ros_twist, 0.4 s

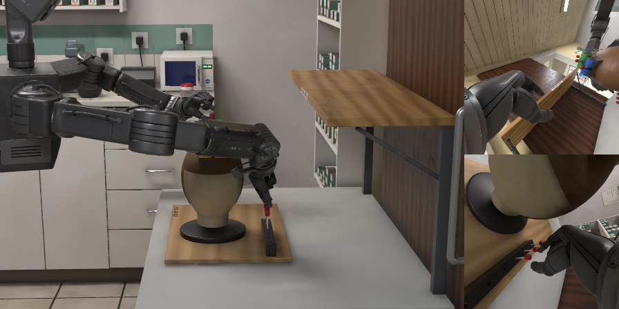R 608 -219 117, 34 0 -94, -1 100 0, 12, tips 13 22 104, 13 57 106, 5 36 62, -8 34 55, -18 33 50. L 576 187 266, 52 -78 -35, 11 47 -87, 21, tips 12 -16 105, 12 -62 105, 6 -37 62, -8 -34 56, -18 -33 50. Camera 17 -1945 661, 27 93 -23, 96 -28 0

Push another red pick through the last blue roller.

right_twist: {linear: {x: -0.001, y: 0.001, z: -0.050}, angular: {x: 0.00, y: 0.00, z: 0.00}}
right_gripper: {position: 0.012}
right_thumb: {thumb_x: 0.000, thumb_y: 0.000, thumb_z: 0.000}
right_index: {index_x: 0.000, index_y: 0.000, index_z: 0.000}
right_middle: {middle_x: 0.000, middle_y: 0.000, middle_z: 0.000}
right_ring: {ring_x: 0.000, ring_y: 0.000, ring_z: 0.000}
right_little: {little_x: 0.000, little_y: 0.000, little_z: 0.000}
left_twist: {linear: {x: 0.000, y: 0.000, z: 0.000}, angular: {x: 0.00, y: 0.00, z: 0.00}}
left_gripper: {position: 0.021}
left_thumb: {thumb_x: 0.000, thumb_y: 0.000, thumb_z: 0.000}
left_index: {index_x: 0.000, index_y: 0.000, index_z: 0.000}
left_middle: {middle_x: 0.000, middle_y: 0.000, middle_z: 0.000}
left_ring: {ring_x: 0.000, ring_y: 0.000, ring_z: 0.000}
left_little: {little_x: 0.000, little_y: 0.000, little_z: 0.000}
